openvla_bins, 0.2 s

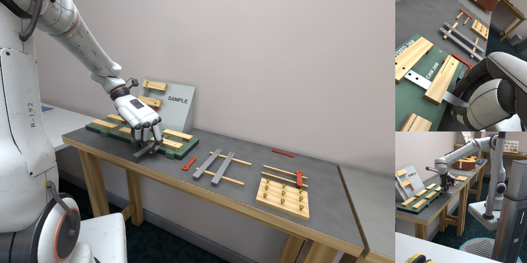R -182 54 706, -3 90 44, 89 22 -39, 13, tips 21 50 176, 33 85 178, 9 85 177, -15 61 80, -31 59 72. Base. Camera 392, 6 -91 -42

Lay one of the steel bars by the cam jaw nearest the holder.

128 128 128 128 128 128 0 126 114 135 130 135 130 128 134 131 128 128 128 128 128 128 128 128 128
